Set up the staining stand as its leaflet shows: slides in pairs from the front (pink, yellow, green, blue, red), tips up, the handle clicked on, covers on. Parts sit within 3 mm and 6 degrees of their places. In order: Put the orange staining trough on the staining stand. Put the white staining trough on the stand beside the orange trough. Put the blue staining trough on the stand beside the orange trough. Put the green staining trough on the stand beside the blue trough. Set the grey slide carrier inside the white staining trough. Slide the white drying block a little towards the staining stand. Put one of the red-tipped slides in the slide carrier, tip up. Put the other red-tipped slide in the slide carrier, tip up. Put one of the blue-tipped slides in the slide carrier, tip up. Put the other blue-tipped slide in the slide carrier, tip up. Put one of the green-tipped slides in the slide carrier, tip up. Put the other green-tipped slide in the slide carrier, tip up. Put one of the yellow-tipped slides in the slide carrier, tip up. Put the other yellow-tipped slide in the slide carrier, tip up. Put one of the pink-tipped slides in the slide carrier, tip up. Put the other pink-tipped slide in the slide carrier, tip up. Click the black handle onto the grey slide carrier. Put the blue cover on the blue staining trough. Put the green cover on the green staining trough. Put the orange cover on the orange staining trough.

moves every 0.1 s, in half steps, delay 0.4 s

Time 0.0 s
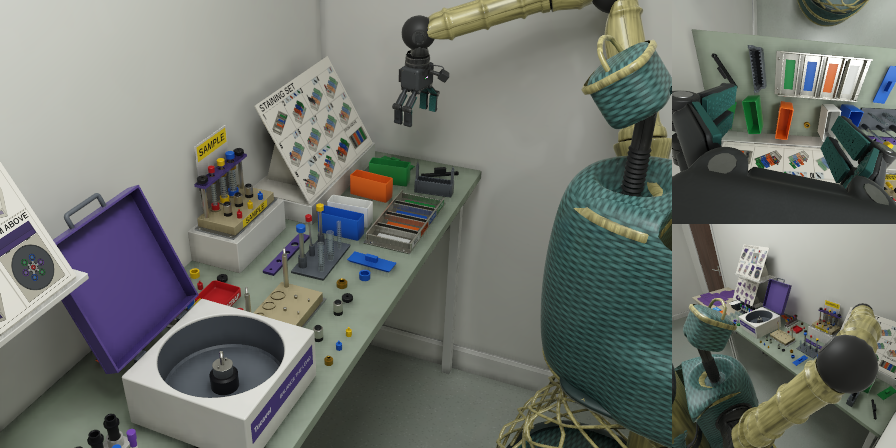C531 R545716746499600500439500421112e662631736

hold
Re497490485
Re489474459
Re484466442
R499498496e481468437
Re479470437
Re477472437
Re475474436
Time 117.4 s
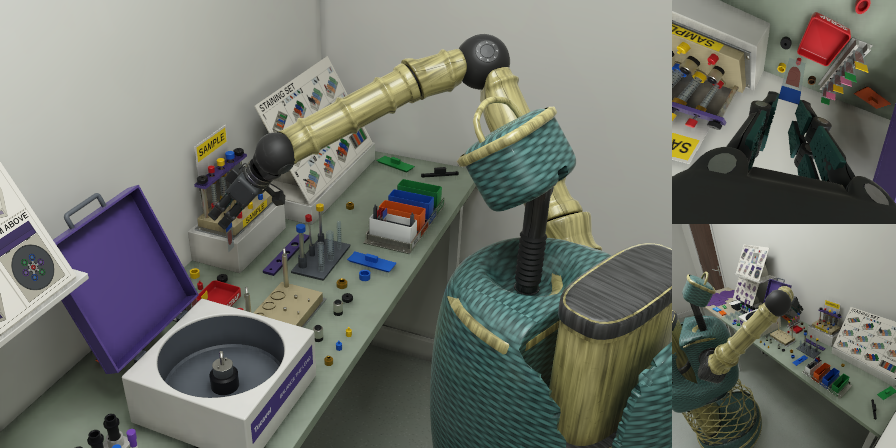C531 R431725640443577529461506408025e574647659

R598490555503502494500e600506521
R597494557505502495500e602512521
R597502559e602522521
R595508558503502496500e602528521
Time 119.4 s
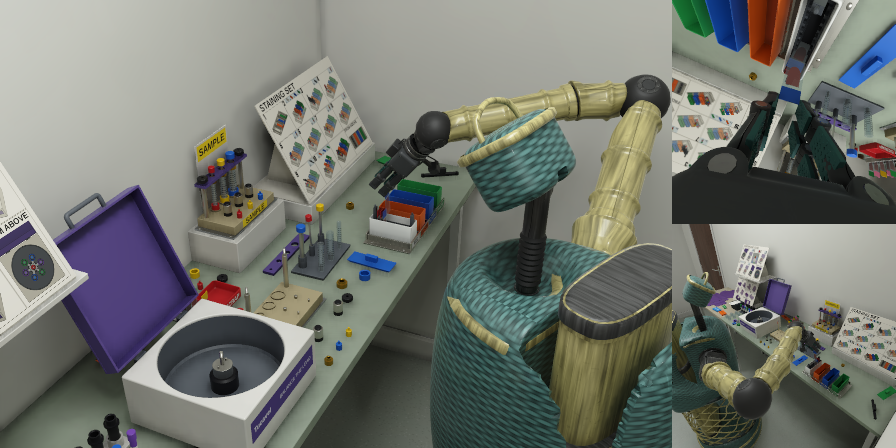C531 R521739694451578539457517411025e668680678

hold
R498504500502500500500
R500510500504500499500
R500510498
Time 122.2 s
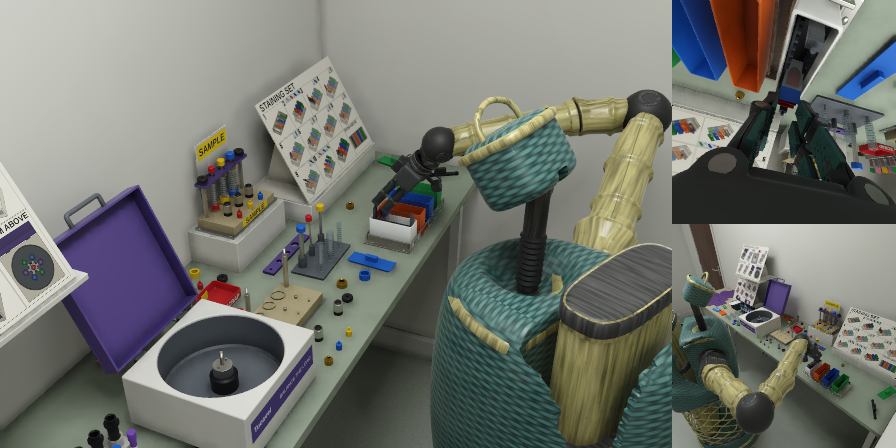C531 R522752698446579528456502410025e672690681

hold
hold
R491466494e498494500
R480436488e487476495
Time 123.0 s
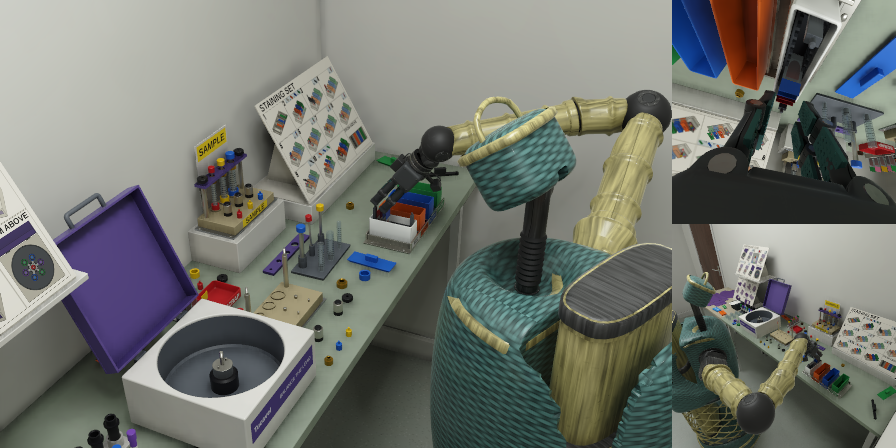C531 R522751697446579528456502410033e672690681

R421452446502498502500e416436492
R417460442e412440490
R414472439500498502500e409446487
R412482437500496502500e405452486
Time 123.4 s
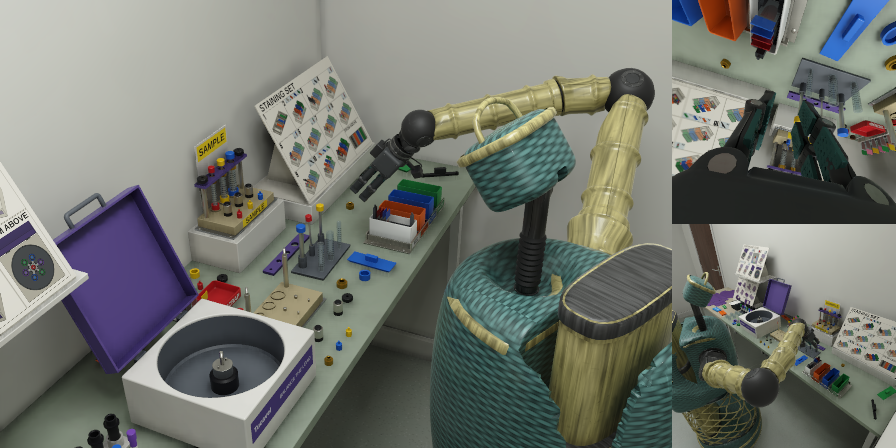C531 R507736687445579527457502410033e659676680

R412496437e401458486
R412510437e397464485
R414522437500498502500e397472485
R418528438e397478485
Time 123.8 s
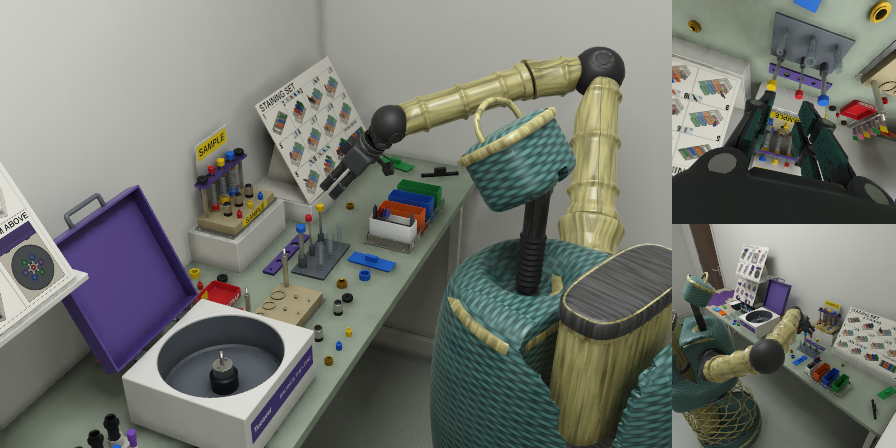C531 R488728674444579527458502409033e640662678

R420532438500498502500e397484483
R418532436e398490479
R416528435502498502500e397492475
R416526435502498502500e400494471
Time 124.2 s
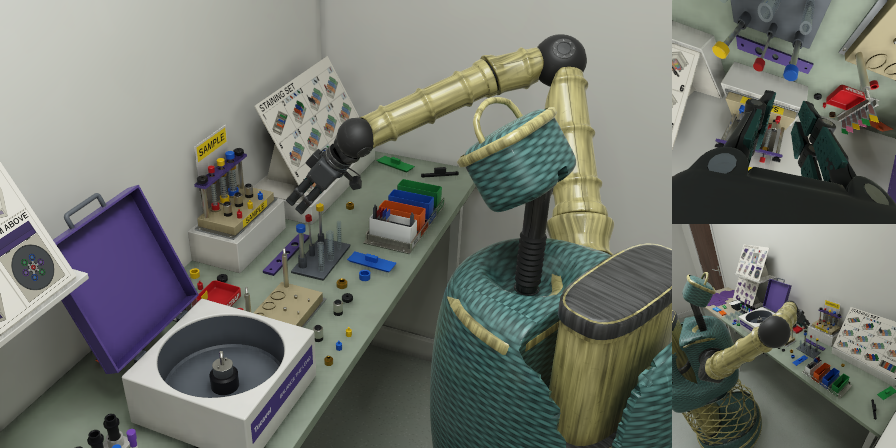C531 R469731661444579526459501409033e616654674

R418520438499498504500e404498468
R418518436e407502466
R416514435500498502500e405504464
R414512435502496502503e408506460
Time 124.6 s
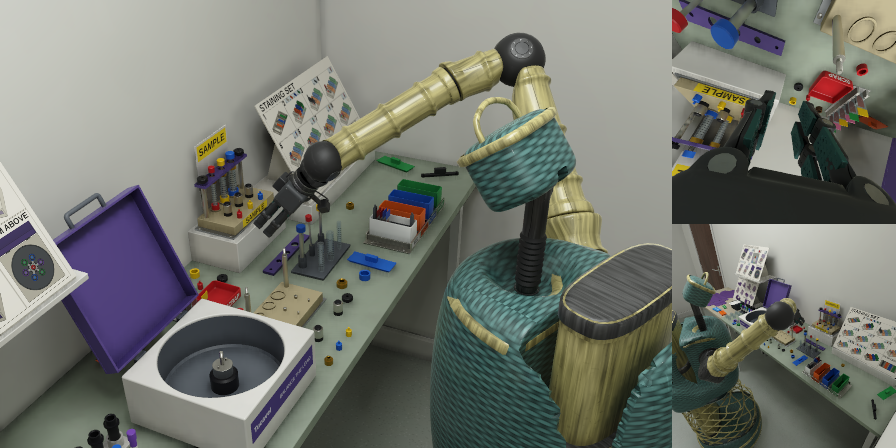C531 R450738647443578526460502408033e592651669

R416510435e412510457
R416510435500498502500e415514456
R422512439e421516457
R429516444500498502500e428518460
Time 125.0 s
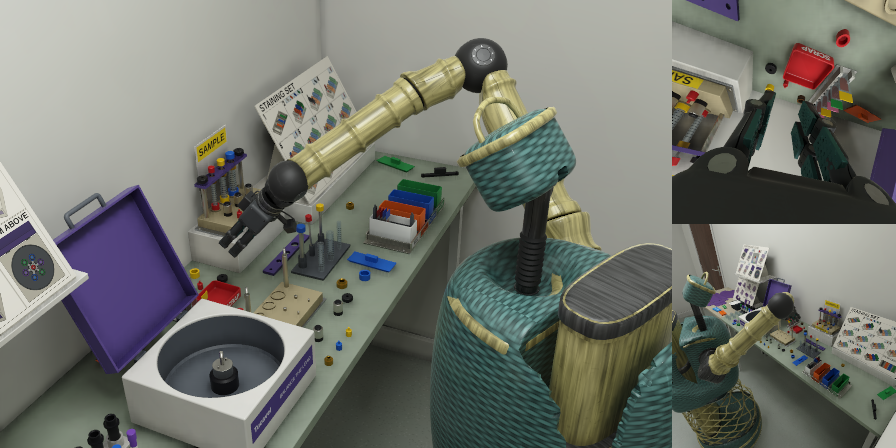C531 R431741632442578525461501408033e570651661

R452526464e448518474
R477536483e468516488
R494524497e486510497
R500506500
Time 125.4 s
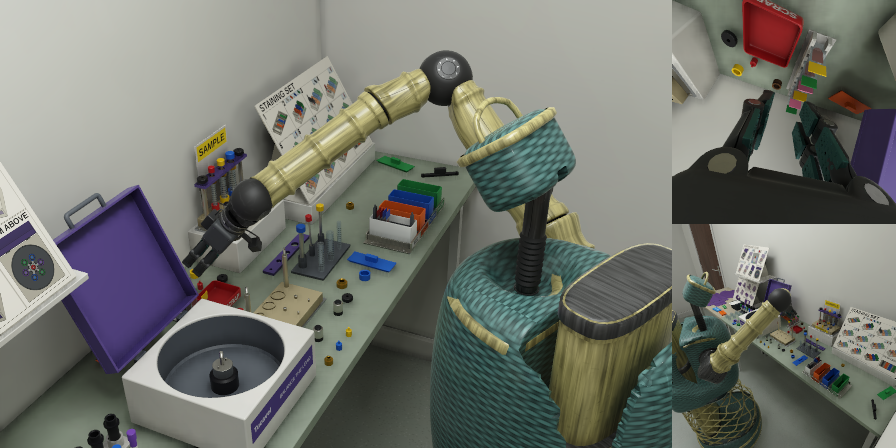C531 R413744618441577524463500407036e551654651

hold
hold
hold
R502500502
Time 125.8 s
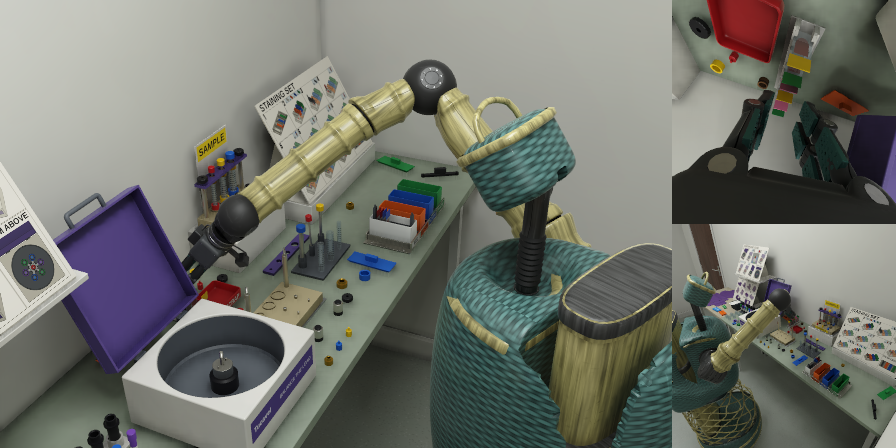C531 R408750615441577524463500407036e542657647

R502500502
R501500504
hold
hold
hold
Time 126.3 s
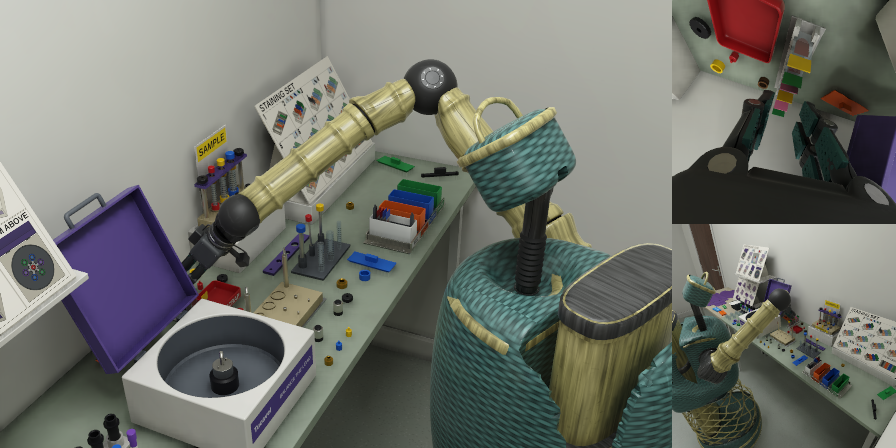C531 R409750615441577524463500407036e542657648

R500512498
R500524498
R500528498
R500524498
R500514498
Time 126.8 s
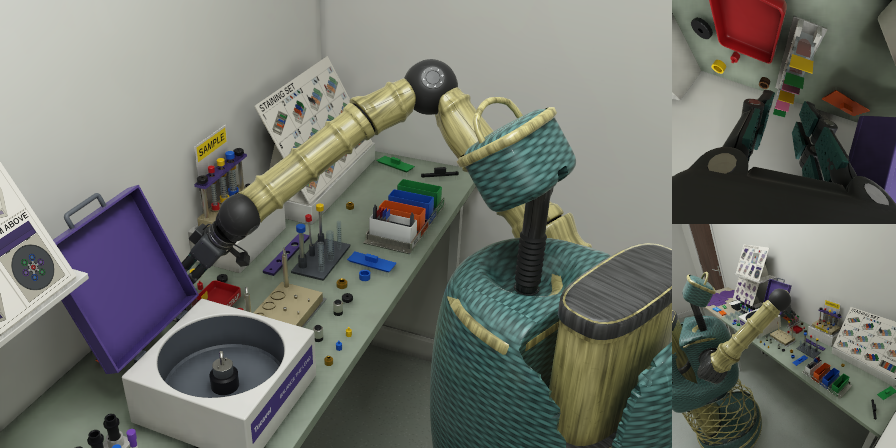C531 R409750615441577524463500407036e542657648

hold
hold
R498498498500500502486
hold
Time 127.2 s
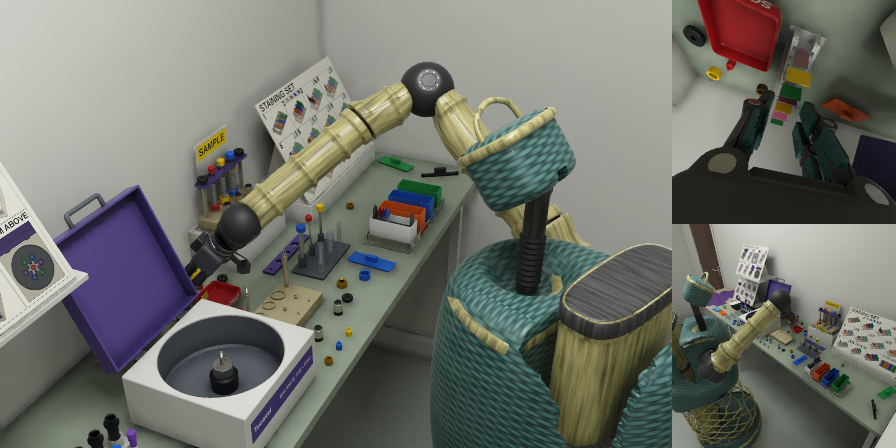C531 R409755615441577524463500407036e541658648

R500500500
hold
hold
R502500500500500498496
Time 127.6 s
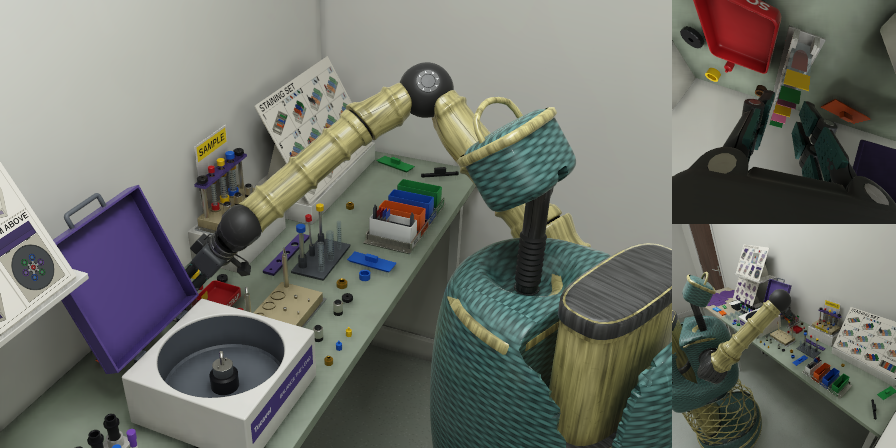C531 R409756615440577524463500407030e540659647

hold
R500500500
hold
hold
hold
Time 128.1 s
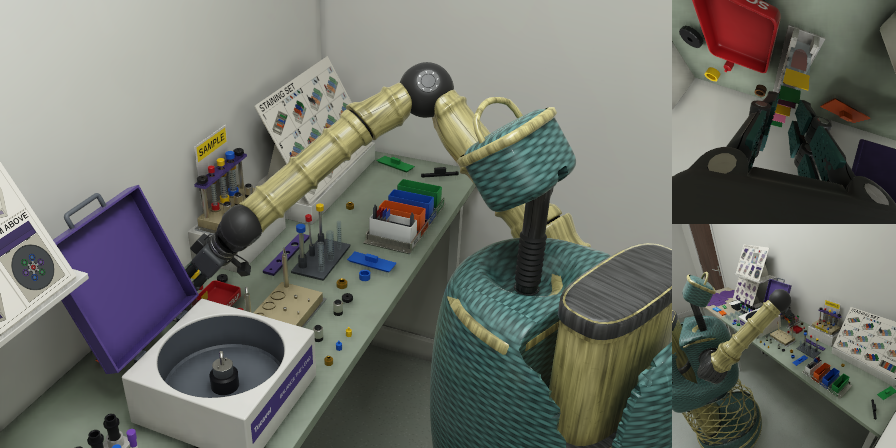C531 R409756615440577523463500407025e540659647

hold
R498500498e498504502
Re498504502
hold
R498500500
hold
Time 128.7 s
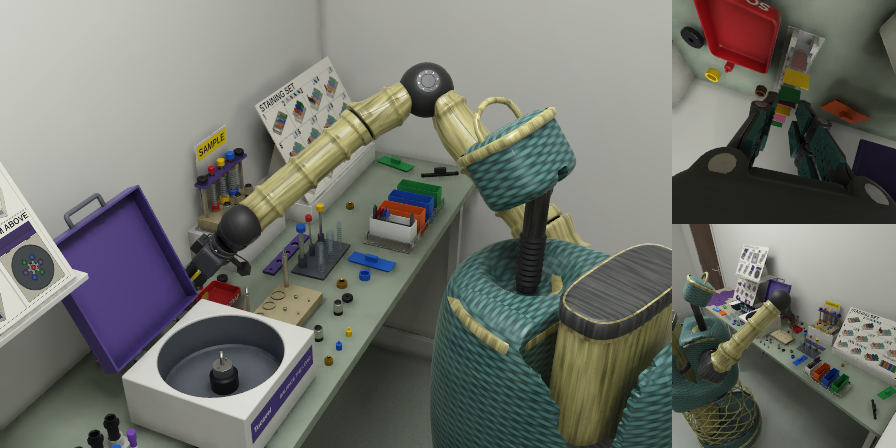C531 R409756615441577523463500407025e540659647

R498494498
R500466498
R500432500e523478498
R502408500e532474502
R507402505e538470503
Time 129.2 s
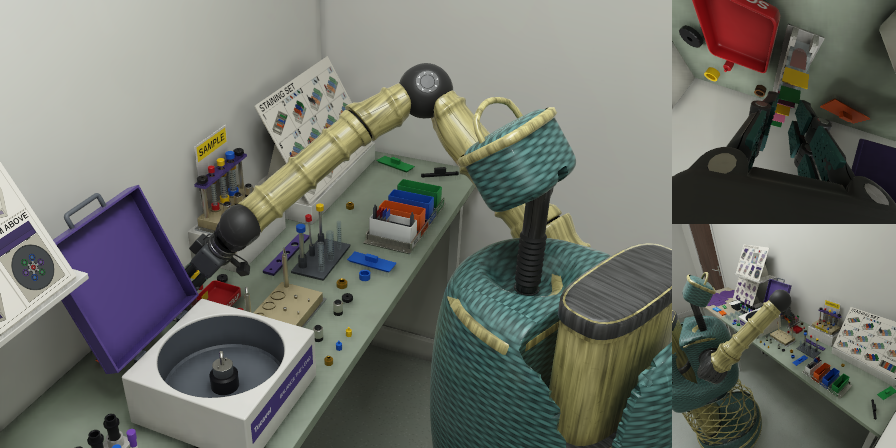C531 R408756614441577524463500407025e540659648

R534418525502502500500e556468515
R563442544502502498500e574472528
R579462557502502498500e585476536
R584472561503502496500e586480539
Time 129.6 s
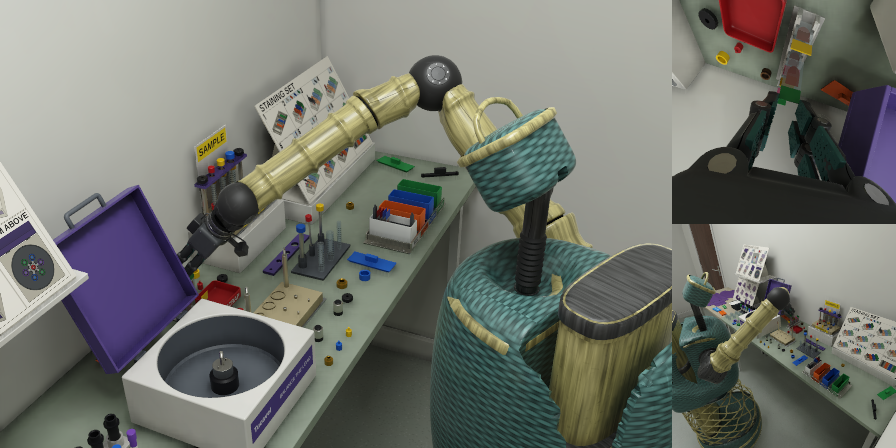C531 R409740614440577524463500407025e544655647

R587474559503502494500e589484537
R586474561503502494500e591486535
R588478561503502496500e591490533
R588480561505504497500e594494532
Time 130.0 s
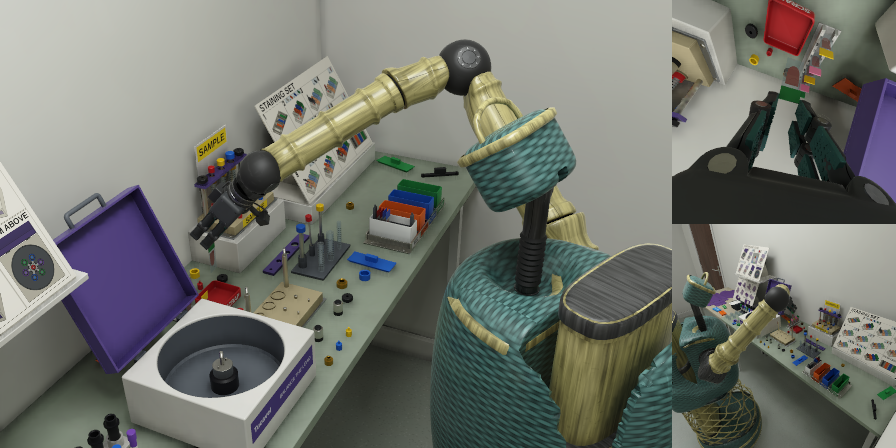C531 R423728624441577526462502407025e560648652

R590482562505504495500e594500528
R591486560505502495500e595502526
R591490558505502495500e595506524
R591494558505504495500e596510522
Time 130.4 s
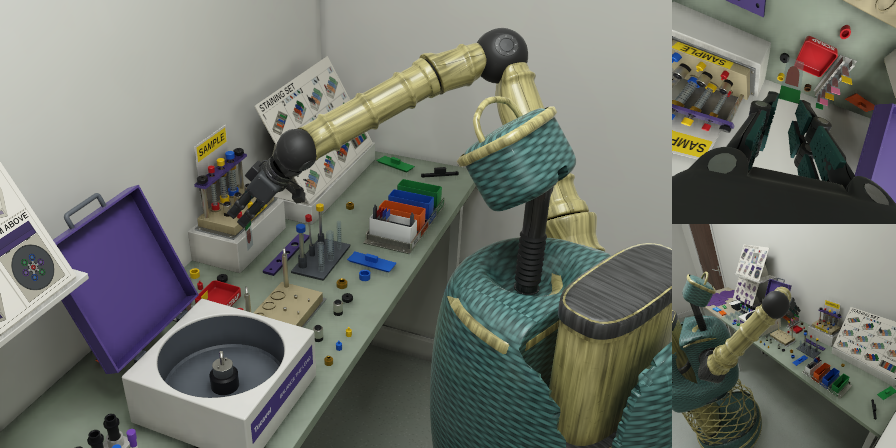C531 R442722637443577528461505408025e581645660

R591500558505504495500e596514520
R591502560505502495500e596518520
R590506562e596526520
R588512561503502496500e596534520
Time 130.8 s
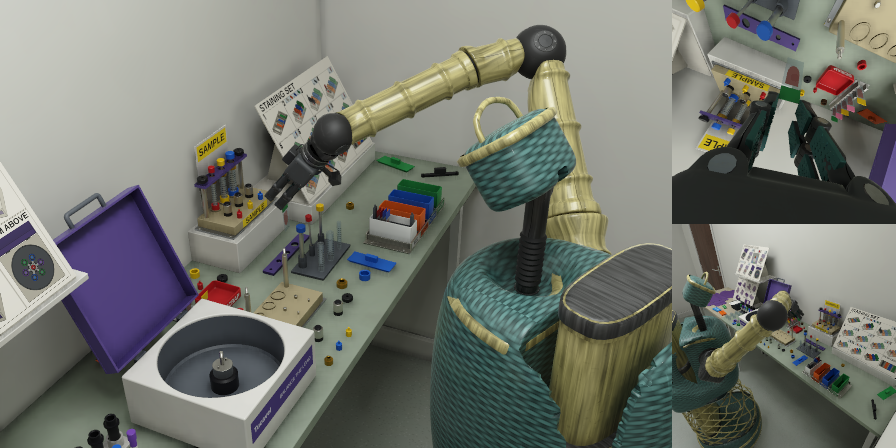C531 R462719650446578532460509409025e602646666

R588516561e594540520
R584518563503502496500e592544519
R584520565e593550515
R586522563502502498500e593556511
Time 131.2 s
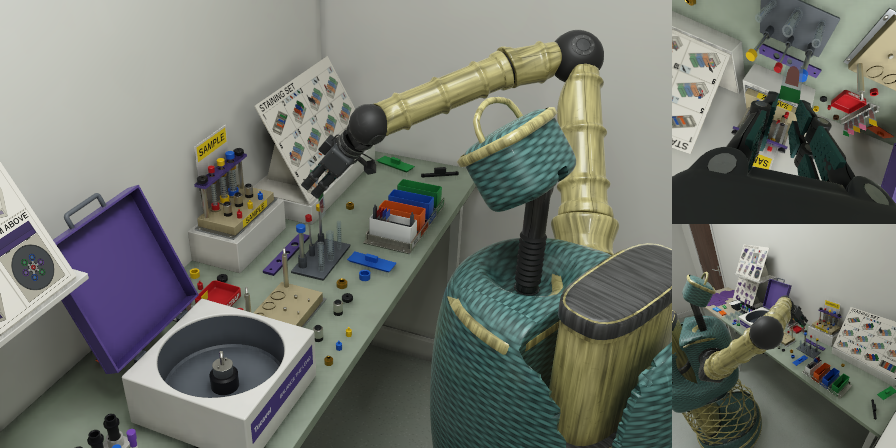C531 R483720663448578535459513410025e624650671

R586520563502504498500e592558509
R582520562503502496500e586560506
R571524554503502496500e575558504
R559532546e562554504
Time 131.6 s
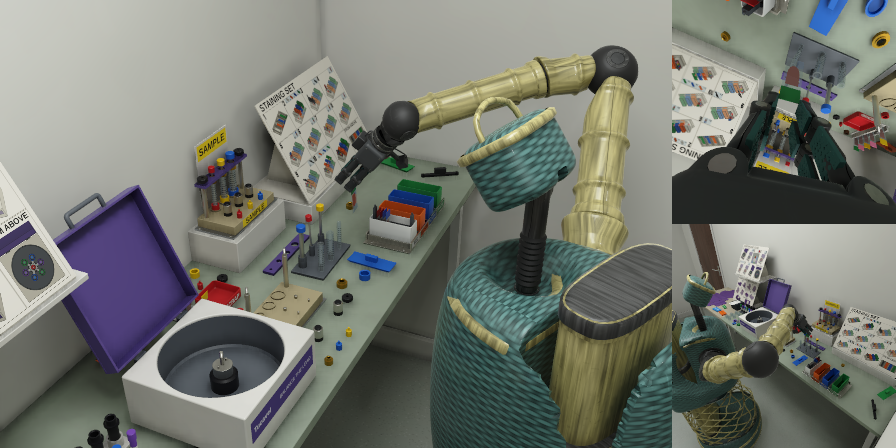C531 R502724677449578537458515410025e646661675

R538542527502502498500e535542507
R516552511e512528510
R502552502e498516510
R498546498e494514509
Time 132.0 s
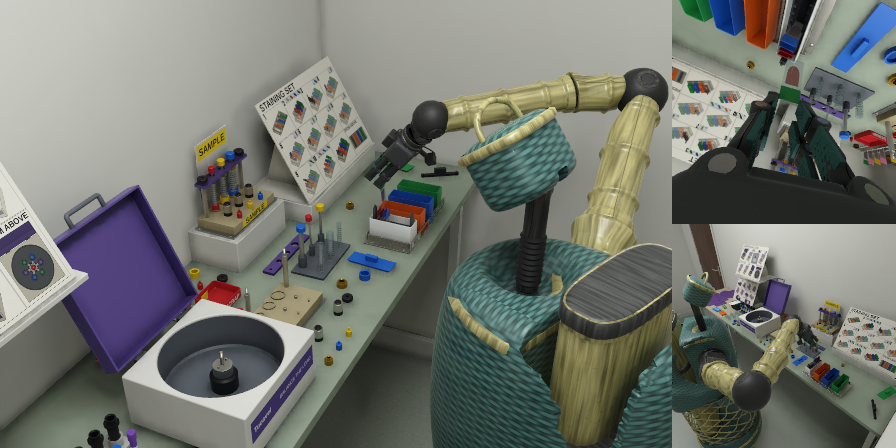C531 R519729690450578538457517411025e665675676

R498526498
hold
hold
R498500498
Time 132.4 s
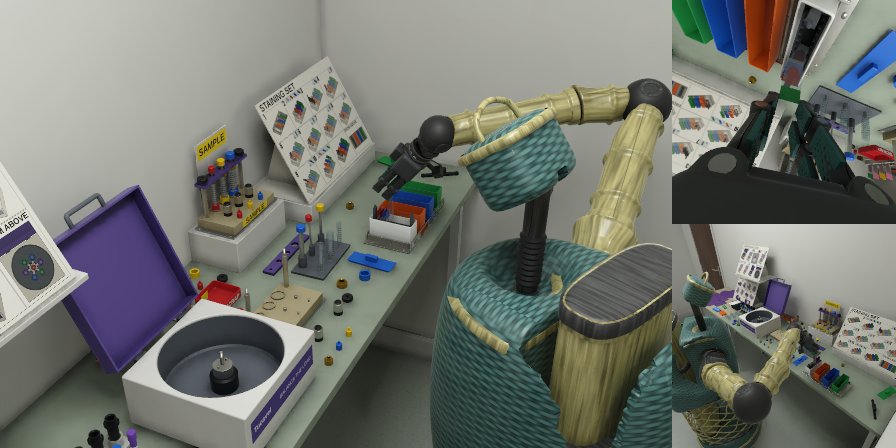C531 R523740693451578539457518412025e670682678

hold
R498504500498500500500
R498508502
R500510502498500500500
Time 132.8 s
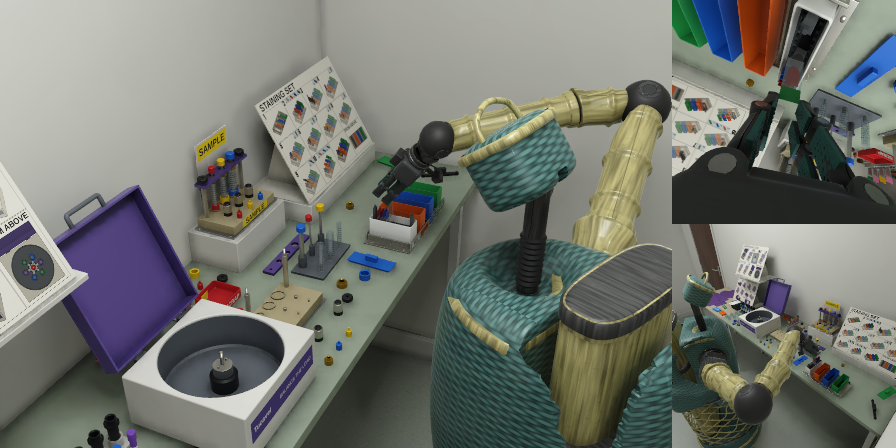C531 R523743693451578539457517412025e670683679

R500508500
R500506498
R498504498
R498504498
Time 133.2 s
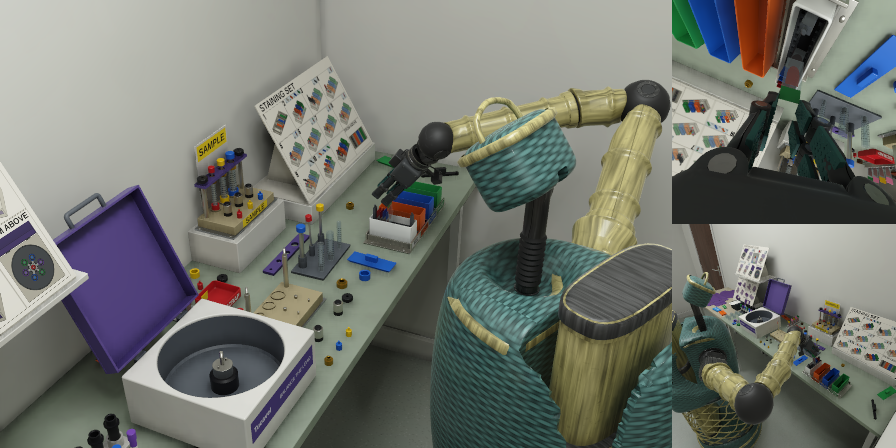C531 R522744693451578539457517411025e669683679

R498504498
R500504498498500500500
R502506502493500503500
R503506507491500504500
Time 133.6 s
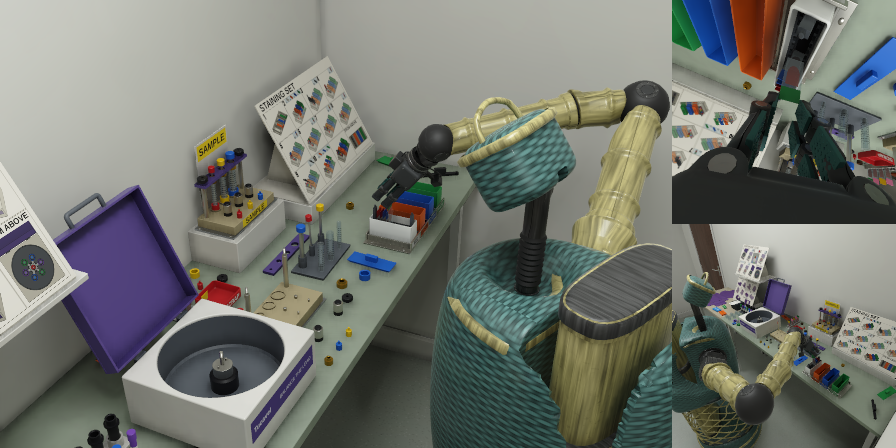C531 R522745693451579538457516411025e669683679

R504506509491500504500
R503506507493500505500
R501506504493500505500
R503506505493500503500
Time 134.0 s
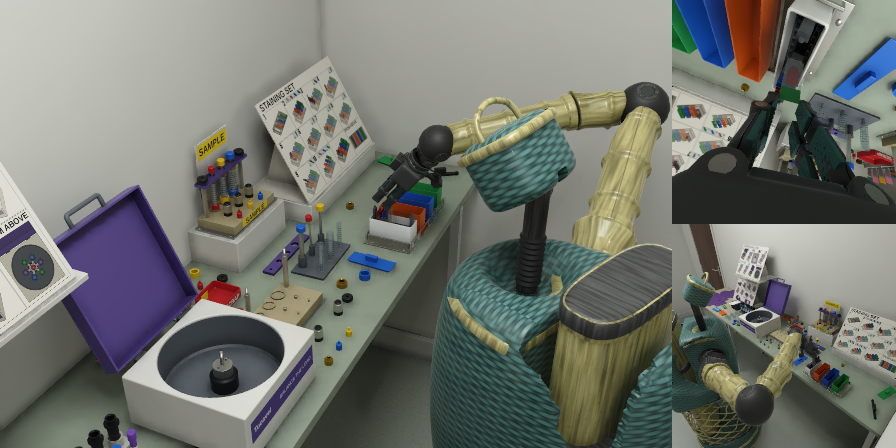C531 R522746693451579537456514411025e670685680

R503508507493500503500
R503508507493500503500
R503510505493500503500
R502510502
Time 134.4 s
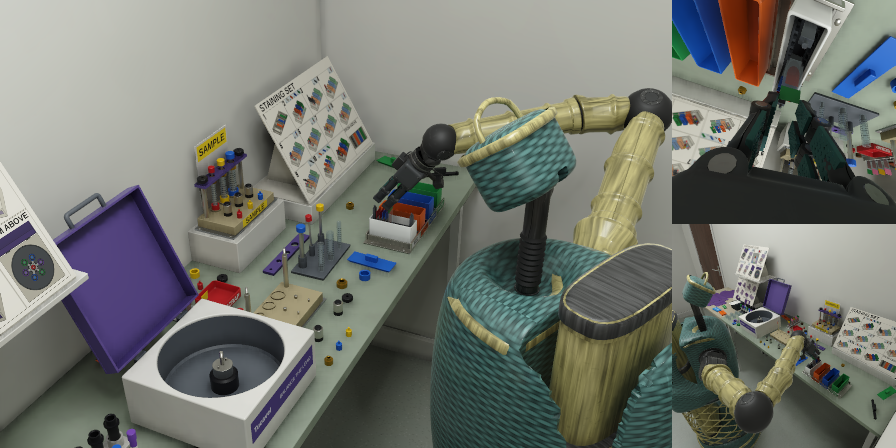C531 R523748695448579531456506410025e673688680

R502508502498500502500
R500508500496500501500
R500510500
R500512500
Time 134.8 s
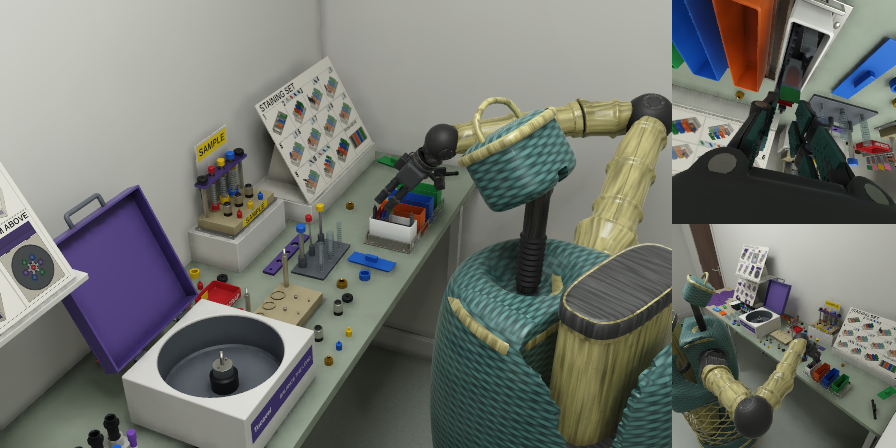C531 R524750696446580527456501410025e675692680

R500512498500500500510
R500508498500500500508
hold
hold
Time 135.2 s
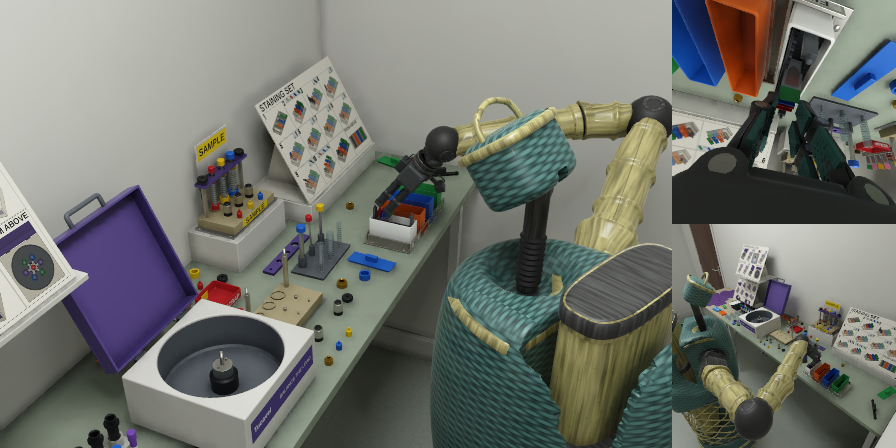C531 R524753697445580525456498410025e675693681

hold
hold
R491466496
R478434488e482468497
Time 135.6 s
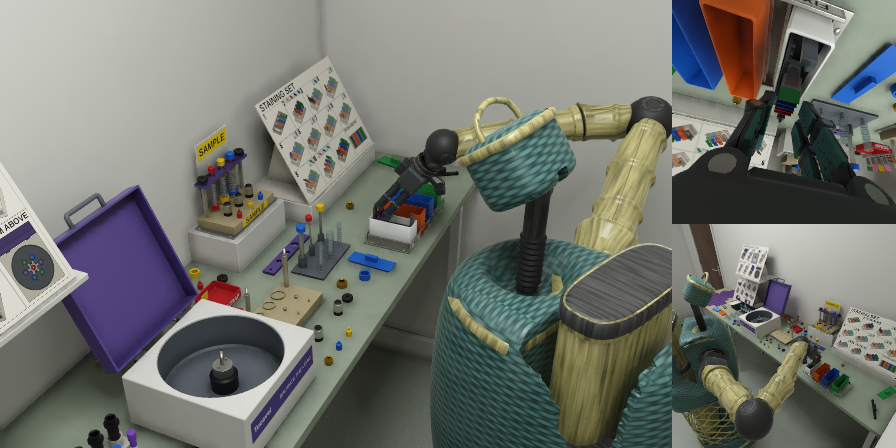C531 R524754697445580525456498410033e675694681

R451430470502500500500
R424442459502498500500
R413448455
R414450451e413432498
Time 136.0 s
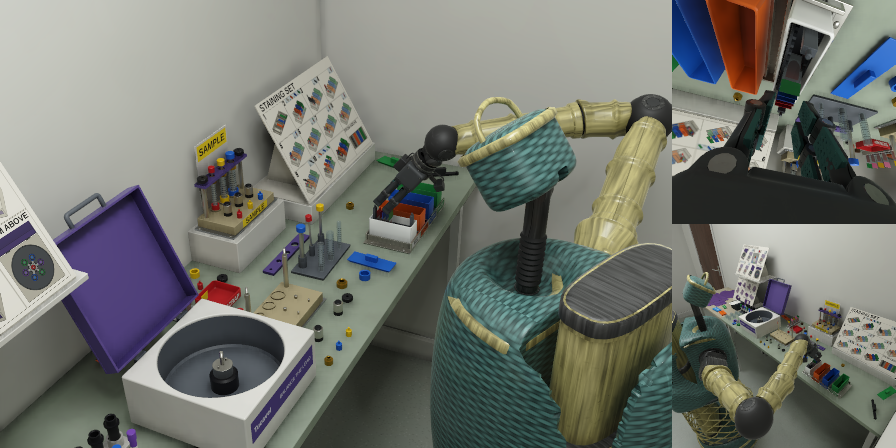C531 R523749696445580525456498410033e675692681

R414450451502498502500e411438496
R410456450e408440491
R406462448502498502500e405444488
R404474445e401450487
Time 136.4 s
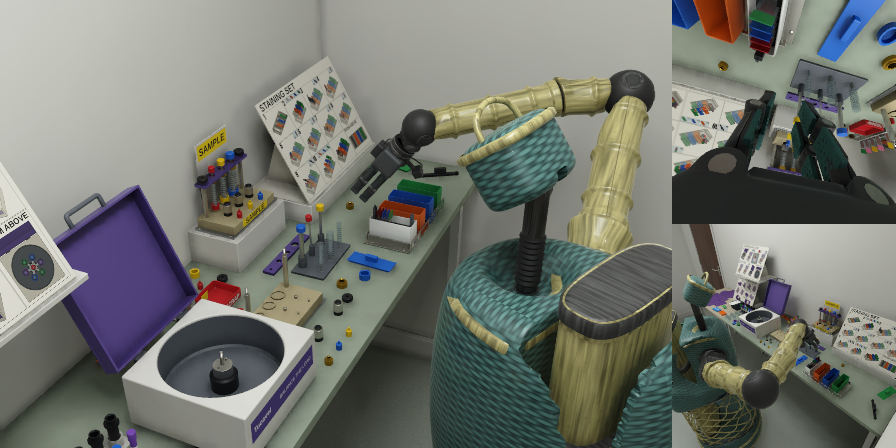C531 R507736687445580525457499410033e660677680

R404484445502498502500e399456485
R404494445e397462485
R407506444500498502500e397470483
R407514444e396478480
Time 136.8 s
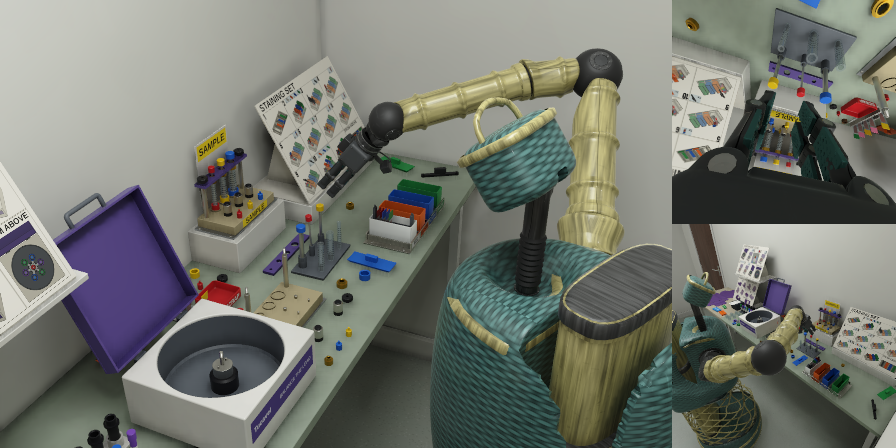C531 R487727676444579526458500409033e639664679

R408522446502498502500e396486480
R408528446502496502500e394490478
R408530446e395494476
R408528450502498502500e397500475
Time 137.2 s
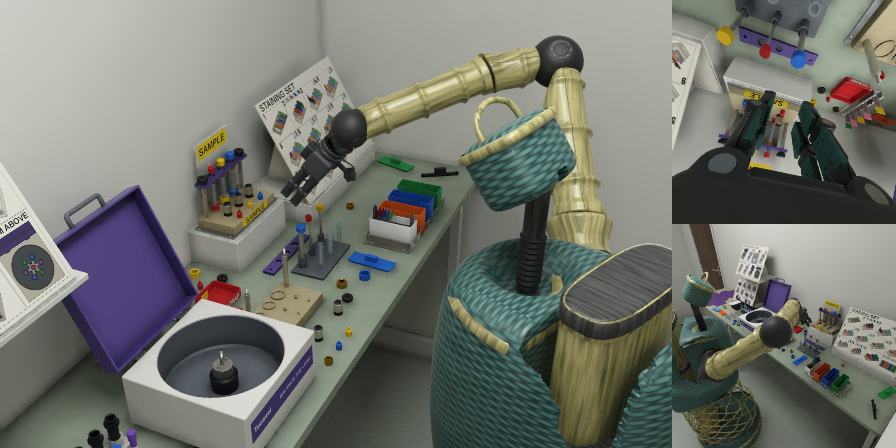C531 R465727664444579525459500409033e615655675

R408524450e398504471
R405522452e398508467
R403522451502498502500e401514465
R403520453e403518464
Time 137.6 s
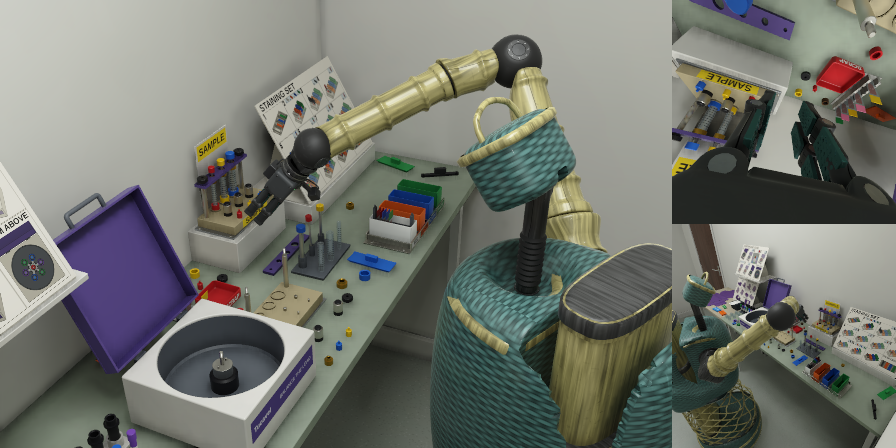C531 R447732654443578525460500408033e591652670

R403518453e405520462
R403516453499498504503e408524460
R403516455e410530459
R402516457e410534457
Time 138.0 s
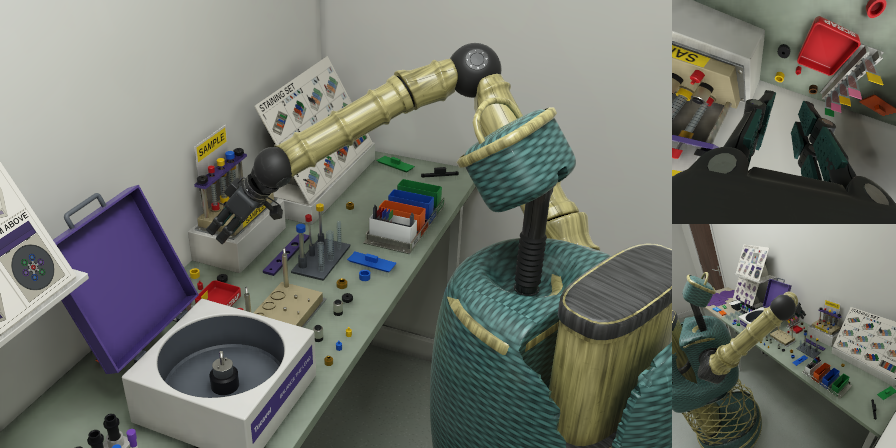C531 R423738641442578525461501408033e568654663

R406518458502498502500e417536456
R416520462e426538460
R445530478e448532474
R473538493e472522489
